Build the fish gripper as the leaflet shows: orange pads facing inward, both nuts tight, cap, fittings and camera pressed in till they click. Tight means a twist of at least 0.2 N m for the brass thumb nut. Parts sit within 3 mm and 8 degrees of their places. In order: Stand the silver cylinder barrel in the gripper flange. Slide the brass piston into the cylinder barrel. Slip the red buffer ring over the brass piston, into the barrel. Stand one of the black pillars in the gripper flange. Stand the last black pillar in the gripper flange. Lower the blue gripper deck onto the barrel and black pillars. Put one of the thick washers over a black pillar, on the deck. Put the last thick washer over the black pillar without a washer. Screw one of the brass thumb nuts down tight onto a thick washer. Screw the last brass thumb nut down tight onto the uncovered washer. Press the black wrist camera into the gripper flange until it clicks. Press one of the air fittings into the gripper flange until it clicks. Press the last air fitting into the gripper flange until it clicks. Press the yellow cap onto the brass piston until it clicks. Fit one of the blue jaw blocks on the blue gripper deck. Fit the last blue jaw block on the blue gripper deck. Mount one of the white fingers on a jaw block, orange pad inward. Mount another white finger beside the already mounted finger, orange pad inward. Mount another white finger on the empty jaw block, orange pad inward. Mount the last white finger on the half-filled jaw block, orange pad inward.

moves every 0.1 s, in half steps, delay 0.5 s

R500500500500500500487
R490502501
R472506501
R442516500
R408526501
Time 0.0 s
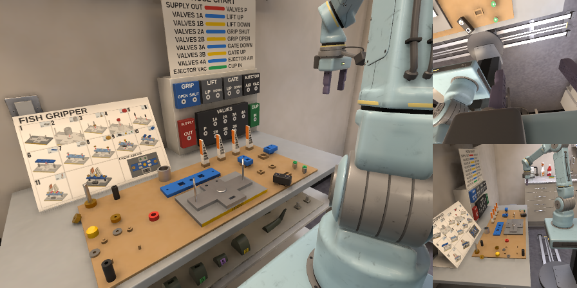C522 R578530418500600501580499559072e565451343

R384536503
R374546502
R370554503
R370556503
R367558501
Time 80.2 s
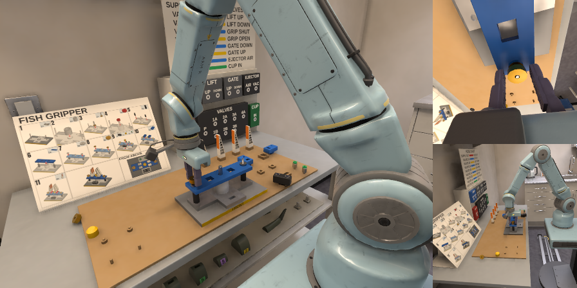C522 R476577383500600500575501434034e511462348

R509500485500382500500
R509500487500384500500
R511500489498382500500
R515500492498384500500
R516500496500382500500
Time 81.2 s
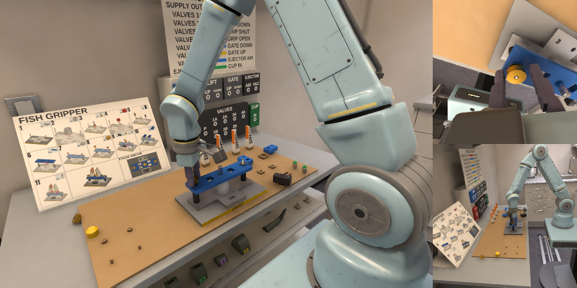C522 R478577377500600500506500600034e523461359

R507500513500390500500e532514541
R504500516498394502500e528516537
R501502514498394502500e526518536
R499502514500394500500e524520538
R495500515500394500500e522522538
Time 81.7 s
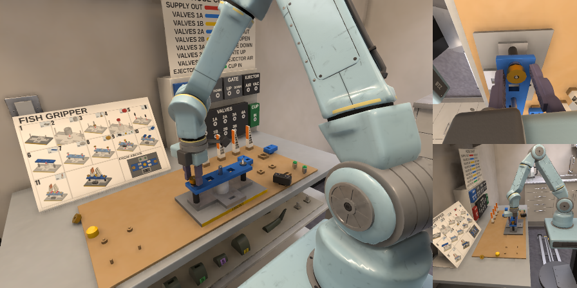C522 R482577379500600500414500551034e532463368

R493500513498392500500e532536555
R491502509498400500500e537548567
R488502503500416502500e523540550
R490500499500446502500
R496500498500478500500
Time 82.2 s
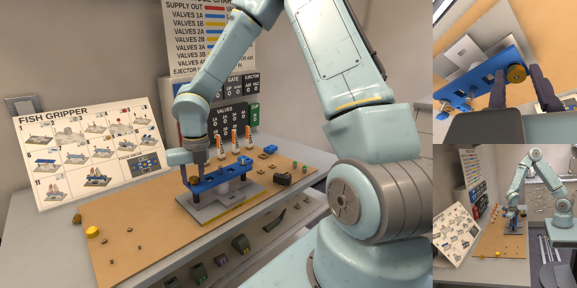C522 R482577383500600500411500454034e539468378

hold
hold
R500500498500502500488
hold
hold
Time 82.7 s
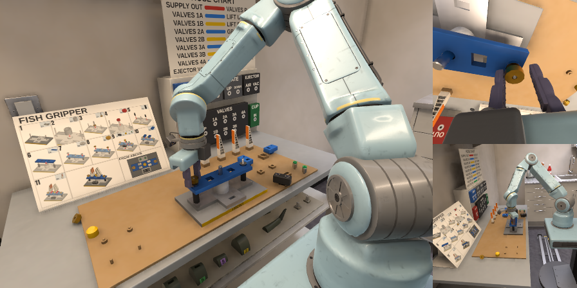C522 R480577384500600500456500410034e544476388

R500498498500500500492
hold
hold
R500498500498500500504
R502498498500522500500
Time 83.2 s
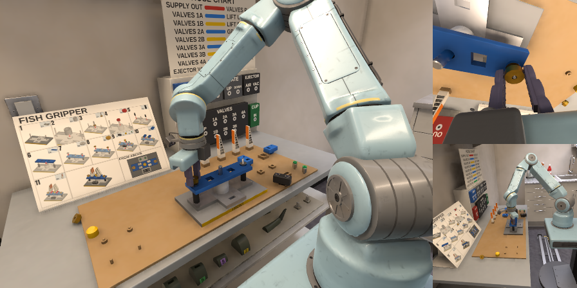C522 R480577384500600500455500410025e544476388

R506498495500556500500
R507500493500582498500e478466458
R507500491500596498500e461454435
R505498489500606500500
R503498488500608500500
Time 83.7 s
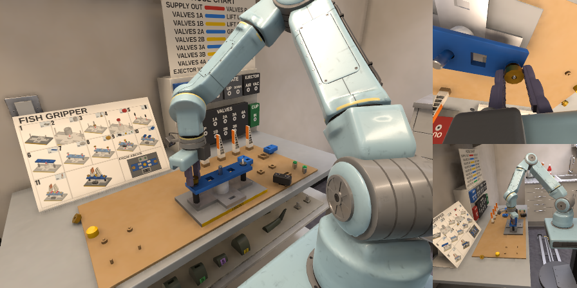C522 R480577383500600500450500414025e544475388

R501498488500608498500
R497498488500610498500
R495498488502612498500
R493498491502610498500
R489500491500614500500
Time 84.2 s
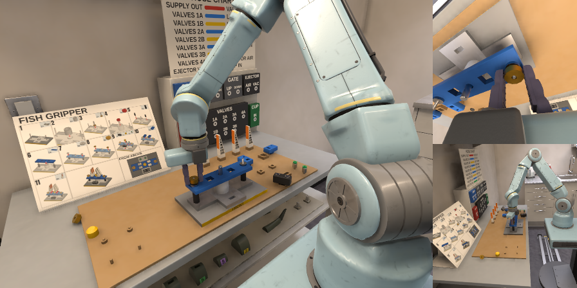C522 R482577381500600500401500486025e537467375

R487500493500614500500
R485500495502616498500
R486500499502618498500
R486500501500618500500
R486500505502618500500
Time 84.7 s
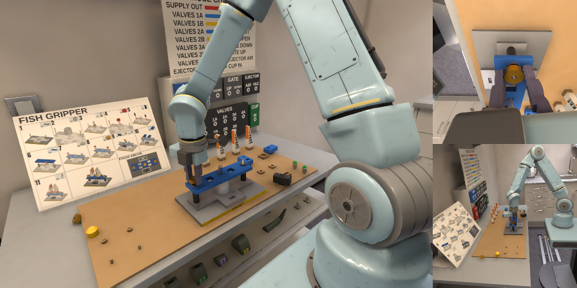C522 R481577378500600500439500580025e529463366

R487500507502616500500
R489500511502618500500
R491500513502618500500
R495500515502618500500
R497500514502618500500
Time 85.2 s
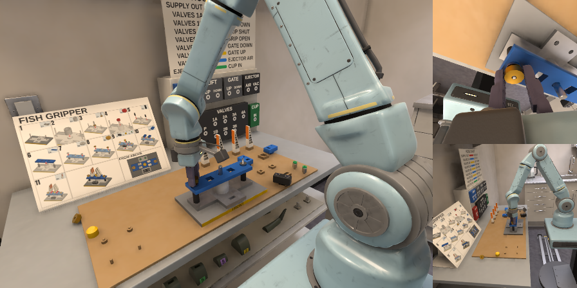C522 R478578378500600500544500590025e521461358

R501500514500618498500
R503500514500618498500
R507498513502618498500e482502482
R509498511502616500500
R511498509500616500500
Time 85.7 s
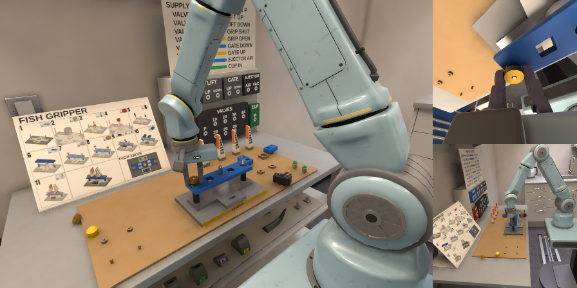C522 R476578380500600500600500498025e514462351

R513498507500616500500
R512498503502618500500
R512498501502618500500
R512498497502616500500
R510498495502614500500
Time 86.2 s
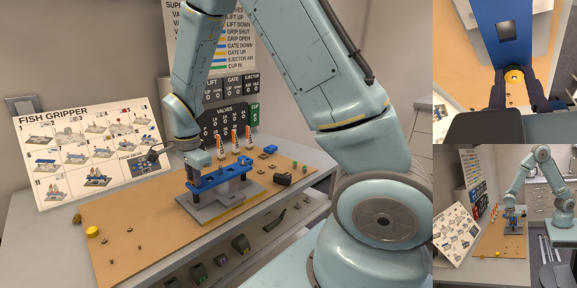C522 R477578383500600500542500409025e509462346

R507498493500598500500
R506498495500576500510
R502498498500542500508
hold
hold
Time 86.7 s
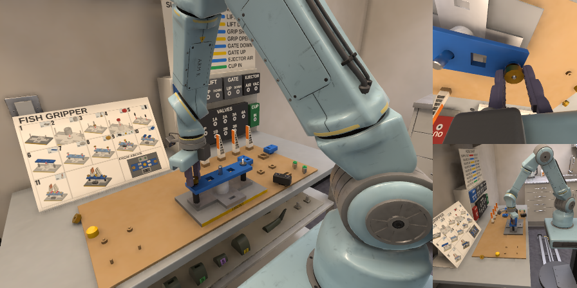C522 R481578383500600500438500422025e502464337

R500500500500492500500
R500500504500464500500
R499500510500432500500e523492528
R495500513500406500500e526492536
R489500509500390500500e524494536
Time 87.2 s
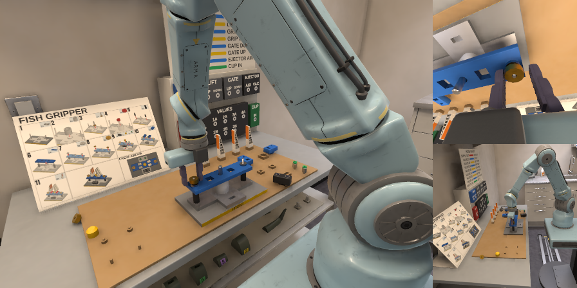C522 R482578383500600500414500449033e500465334

R484502504498384498500e521496534
R484500502498384498500
R484500498498384500500
R485500493498382500500
R487500491500384500500
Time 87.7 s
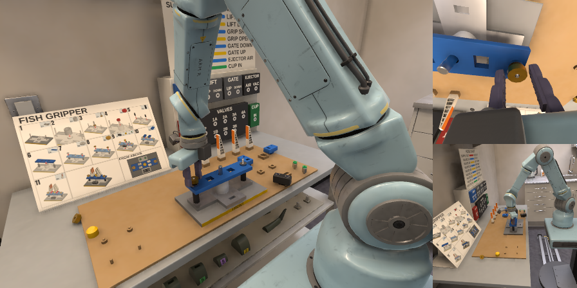C522 R480578384500600500466500406033e505463341

R489500489500384500500
R493500487498382500500
R495500486498384500500
R498500484498384500500
R502500482498382500500
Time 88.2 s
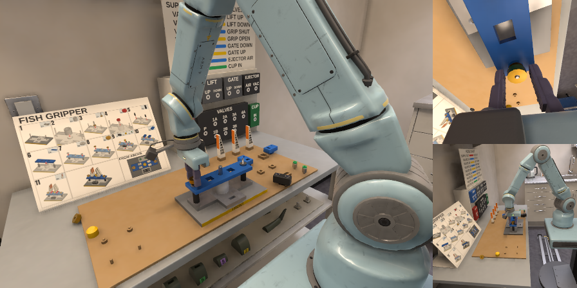C522 R476578384500600500569500428033e510463348

R507500485500382500500
R509500487500382502500
R511500489498382500500
R513500491498384500500
R516500494500384500500
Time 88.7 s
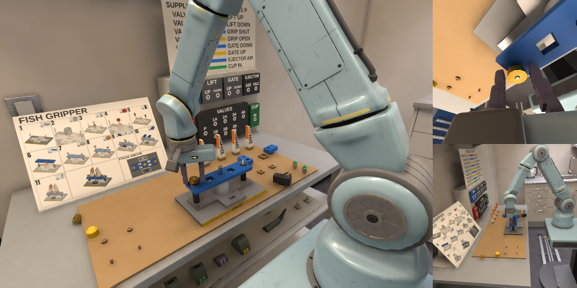C522 R475578380500600500595500531033e516462353

R516500498500382502500
R516500502498384502500
R517500504498384500500
R513500509500386500500
R509502511500388502500
